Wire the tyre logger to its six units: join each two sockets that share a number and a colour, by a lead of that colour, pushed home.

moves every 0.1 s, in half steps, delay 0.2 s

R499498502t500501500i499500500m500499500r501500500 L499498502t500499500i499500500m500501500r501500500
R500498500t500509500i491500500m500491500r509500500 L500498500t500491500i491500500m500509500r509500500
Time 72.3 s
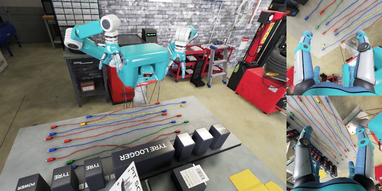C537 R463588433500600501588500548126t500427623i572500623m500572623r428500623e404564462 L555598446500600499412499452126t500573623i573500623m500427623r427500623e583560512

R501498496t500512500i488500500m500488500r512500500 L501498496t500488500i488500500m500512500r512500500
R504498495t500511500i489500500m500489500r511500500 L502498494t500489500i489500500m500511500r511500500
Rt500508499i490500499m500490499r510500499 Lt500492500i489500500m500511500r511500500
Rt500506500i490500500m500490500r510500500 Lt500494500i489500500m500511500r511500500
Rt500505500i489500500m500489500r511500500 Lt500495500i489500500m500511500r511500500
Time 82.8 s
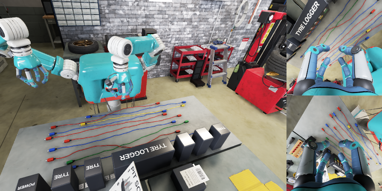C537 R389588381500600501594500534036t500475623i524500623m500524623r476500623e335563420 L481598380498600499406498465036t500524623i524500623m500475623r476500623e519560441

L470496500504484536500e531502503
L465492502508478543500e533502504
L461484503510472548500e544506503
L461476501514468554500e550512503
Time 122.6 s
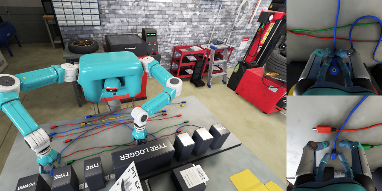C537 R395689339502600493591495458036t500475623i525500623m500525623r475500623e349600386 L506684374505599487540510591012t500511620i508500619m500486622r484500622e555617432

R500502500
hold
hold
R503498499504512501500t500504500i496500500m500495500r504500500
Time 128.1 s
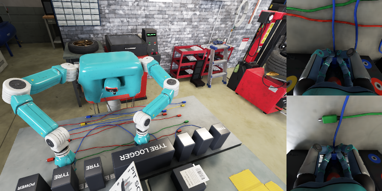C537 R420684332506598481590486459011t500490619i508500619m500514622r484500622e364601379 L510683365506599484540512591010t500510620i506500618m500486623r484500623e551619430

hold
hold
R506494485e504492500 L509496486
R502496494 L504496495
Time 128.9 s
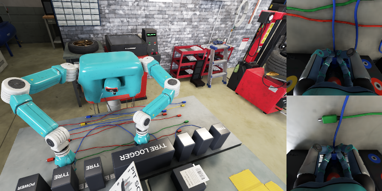C537 R421684332507598479590485459011t500491619i508500619m500514622r484500622e363599379 L510683365507598483539513591010t500509619i506500618m500486623r484500623e551618430

Lm500541460
Lt500480486i474500478m500536470r537500470
Lt500483489i478500483m500533475r534500475
Rt500520485i472500475m500463467r538500468 Lt500487492i483500487m500528480r529500480
Rt500505496i490500492m500481487r520500487 Lt500499498i498500497m500512492r513500492
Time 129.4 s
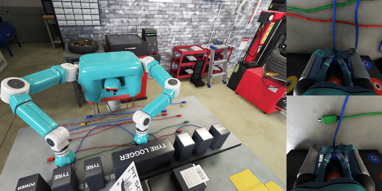C537 R420684332507598479590485459010t500491619i508500619m500514622r484500622e363599379 L510683365507598482540514591010t500509620i506500618m500486623r484500623e552618430

Rt500489503i511500503m500504499r498500499 Lt500512502i514500503m500494499r496500499
Rt500485504i517500505m500510501r491500501 Lt500515503i518500505m500489500r491500500
Rt500484504i519500505m500512501r490500501 Lt500515504i520500506m500488501r491500501
R499496502t500491502i512500503m500511502r491500502 Lt500507502i511500503r492500501
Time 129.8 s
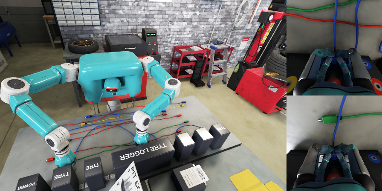C537 R420684332507598479590485459013t500488620i510500619m500515622r483500622e363599379 L510684365507598482540514591014t500512620i508500618m500485622r483500622e552618430

Rt500498501i504500501m500504501r496500501 Lt500501501i504500501m500497501r497500501
Rt500501500r500500501 Lt500499500r500500501
Ri499500500m500498500r501500500 Li499500500m500501500r501500500
hold
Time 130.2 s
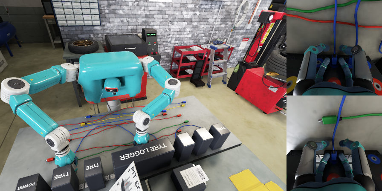C537 R420684332507598480590485459039t500474624i526500624m500526623r474500623e363599379 L509683365507598482540514591038t500525624i526500623m500474623r474500623e552618430

R499494504 L499494504m500501500
R497492508 L497492508
R496482511r501500500 L495484513
R494472517 L493474519e509480503
R492468521 L492470521
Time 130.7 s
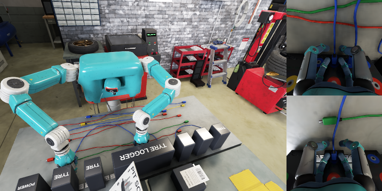C537 R420683333507598480590485459036t500475623i525500624m500525623r475500624e363599380 L509683366507598482539514591036t500525623i525500623m500475623r475500623e552618431

R491470520 L493472519
R495478513 L495480513
hold
L499496502
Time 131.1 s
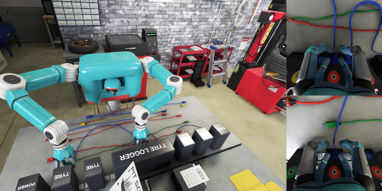C537 R418677337507598479590485459036t500475623i525500624m500525623r475500623e359596382 L508677370507598482540514591036t500525623i525500623m500475623r475500623e554614431

hold
L499496502
B494500500
B483500500
B475500500
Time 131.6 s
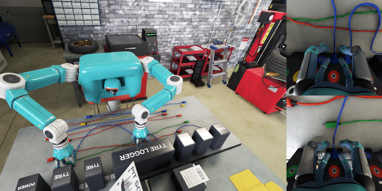C537 R419677337507598480590485459036t500475623i525500624m500525623r475500623e359595382 L508677370507598482540514591036t500525623i525500623m500475623r475500623e554613432

B478500500
B489500500
hold
hold
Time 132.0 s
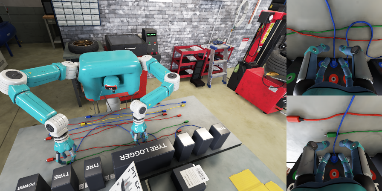C537 R415676346507598479590484459036t500475623i525500624m500525623r475500623e356595390 L505676379507598482540514591036t500525623i525500623m500475623r475500623e552613439

hold
hold
hold
hold
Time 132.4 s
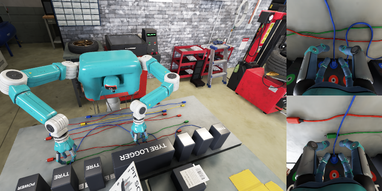C537 R415677346507598480590485459036t500475623i525500624m500525623r475500623e355595391 L505677379507598482540514591036t500525623i525500623m500475623r475500623e551613440

hold
hold
hold
R497486503500508500500 L502484505500492500500
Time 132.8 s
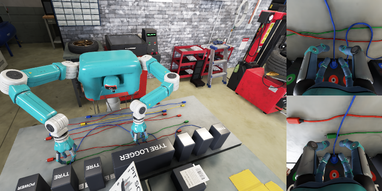C537 R415677346507598480590485459036t500475623i525500624m500525623r475500623e355595391 L505677379507598482540514591036t500525623i525500623m500475623r475500623e551613440

R492474510502518501500 L506474513502482501500
R483476524502528501500 L515478533502474501500
R472488535502534501500 L527490555502468501500
R466496541504536501500 L534498564504464501500
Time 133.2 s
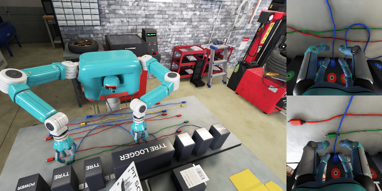C537 R415675346506598480587485454036t500475623i525500624m500525623r475500623e355594391 L505674380508598483534513593036t500525623i525500623m500475623r475500623e552612440

R463500542504538501500 L535500566503462503500
R463500542504538501500 L535500566503464503500
R465500543503536499500 L537500567504464501500
R465500543503536499500e473488520 L535498566502464501500e541490540
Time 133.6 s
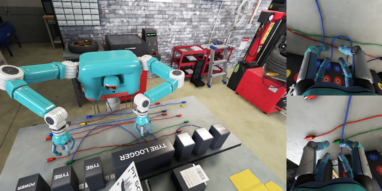C537 R408674354500598481572487432036t500475623i525500624m500525623r475500623e350592394 L512674392510599487509512599036t500525623i525500623m500475623r475500623e561611446

R463500544504536500500 L535500566501464503500e541488540
R463498542504538500500 L535500566503464503500e540494542
R463500542503538499500 L535502568503464503500
R463500542503536499500 L535500566501464503500
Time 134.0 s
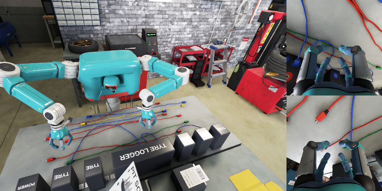C537 R400674363496599484551488415036t500475623i525500624m500525623r475500623e344590398 L520674406512599491482511598036t500525623i525500623m500475623r475500623e571609455

R465500543503536499500 L535498566501464503500
R464500544503538499500 L535500566503462503500
R463500542503538499500 L535500566503464503500
R463500542503536497500 L535500566501464503500
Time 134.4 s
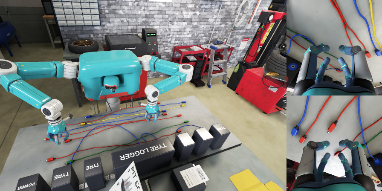C537 R393675372493599488526490404036t500475623i525500624m500525623r475500623e337590403 L527675420512599495456509590036t500525623i525500623m500475623r475500623e579609466

R463500542503536497500 L535500566501464503500
R463500544503536499500 L535500566501464503500
R463502542503536499500 L536500564501464503500
R465502543503536497500 L536502564499464502500
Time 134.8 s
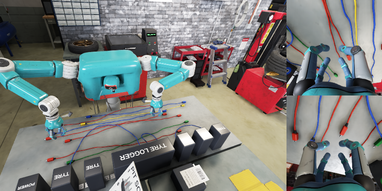C537 R385675381493599492498492400036t500475623i525500624m500525623r475500623e329590410 L535675435510599499434507574036t500525623i525500623m500475623r475500623e586608479

R466504541501536496500 L534502564499464502500
R471508532501530498500 L526508550501470503500
R479514522501524498500 L517514534501478503500
R490518511501516498500 L511520517499486502500
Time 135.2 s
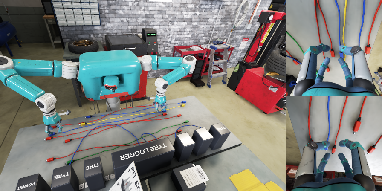C537 R377677390493600496471494404036t500475623i525500624m500525623r475500623e322592419 L543676448508600501416506554036t500525623i525500623m500475623r475500623e591605496

R496520505501510498500 L504520508500492500500
R499514502 L500514504500496500500
R500508500 L500506500500498500500
L500502500
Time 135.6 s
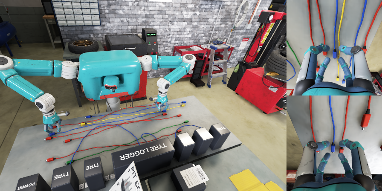C537 R374681393494600497459495409036t500475623i525500624m500525623r475500623e320593421 L545680453507600502410505543036t500525623i525500623m500475623r475500623e591606501

hold
hold
hold
R496510500500502500500 L508504503498500506500
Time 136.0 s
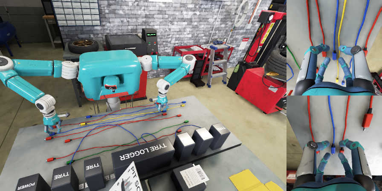C537 R374682393494600497458495409036t500475623i525500624m500525623r475500623e320593420 L545682453507600503410505542036t500525623i525500623m500475623r475500623e591607501

R493522502 L515510506496502511500
R493522502499502502500 L517512506495502513500
R496518500 L513512505495502509500
R498518499500502500500 L509516503496500505500
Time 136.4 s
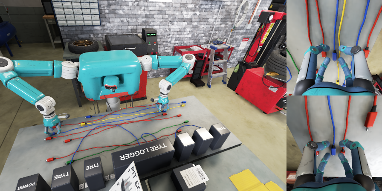C537 R374685393494600498457495410036t500475623i525500624m500525623r475500623e321594420 L547683454501600501410501543036t500525623i525500623m500475623r475500623e592606504

R499516502 L505520504499500504500
R499512502 L501518503
R500506500 L500512500
R500504500m500501500 L498506499
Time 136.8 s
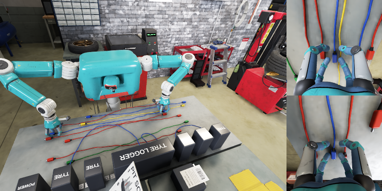C537 R373689393493600498456495410036t500475623i525500624m500524623r475500623e322595417 L549688454497600499410498543036t500525623i525500623m500475623r475500623e592606509

L500502500
hold
hold
hold
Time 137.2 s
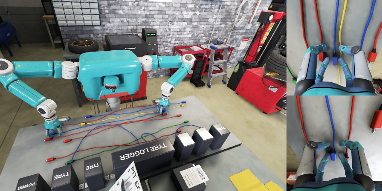C537 R373690393493600497456495410036t500475623i525500623m500524623r475500623e322595417 L549689454497600499410498543036t500525623i525500623m500475623r475500623e592608508

R497498501500498500500t500509500i491500500m500492500r509500500 L500500496503500492500t500491500i491500500m500509500r508500500
Rt500507499i494500499m500495499r506500499 L500502494505500487500t500494499i495500499m500505499r504500499e498506465
R497498501500498500500t500509497i487500495m500488496r513500495 L500502494505500487500t500493497i490500496m500510496r510500496
Rt500513493i480500490m500480490r520500489 L504504495503500491500t500501500i494500500m500505500r498500500
Rt500513493i480500490m500480490r521500489 L503502497502500494500i497500501m500503501
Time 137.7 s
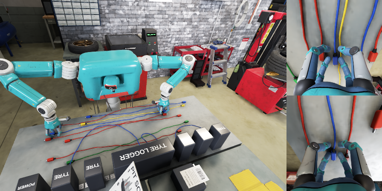C537 R373690393494600497457495410026t500481623i520500623m500520623r480500624e322595417 L549689454502600501410501544027t500520624i520500623m500480623r478500623e592608504

Rt500509496i486500493 Li499500502m500496502
R500496500i490500495 Lt500499500i498500499m500502499r503500499
Rm500482491 Lt500493497i489500494m500511494r513500495
Rt500507497i489500494 Lt500498501i498500500m500503500r503500500
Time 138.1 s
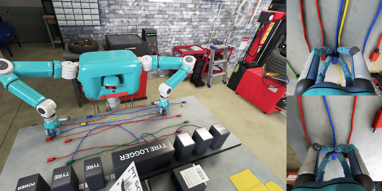C537 R373690393494600497458495410013t500489619i509500618m500515621r484500622e322595417 L549689453506600503410504544023t500520623i516500623m500483623r477500623e592609501

Rt500507496r520500489 Lt500498501m500498501r497500501
Rm500481490 L499500502t500499502i503500503
Rt500504498i494500497m500487494r515500493 Lt500497501
Lt500498499i494500498m500507498r507500498
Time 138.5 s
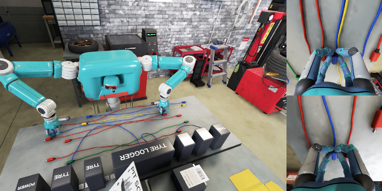C537 R373690393493600497458495410013t500489620i509500619m500515622r484500622e322595417 L549690453506600503410504544017t500515622i511500622m500485623r480500623e592609501

Lt500492496i486500492m500516493r516500494
Rt500504498r515500493 Lt500488493i479500487m500522488r523500489
hold
Li486500491
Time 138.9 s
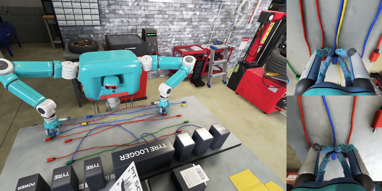C537 R373690393493600497458495410013t500489620i509500619m500515622r484500622e322595417 L549690453506600503410504544013t500513622i508500621m500486622r481500622e592609501

L502500501i487500491r519500490
L502500494t500496497i495500496m500511494r513500494
L503502491t500506500i510500501m500497499r501500499
L503502491t500513502i519500503m500489501r494500501
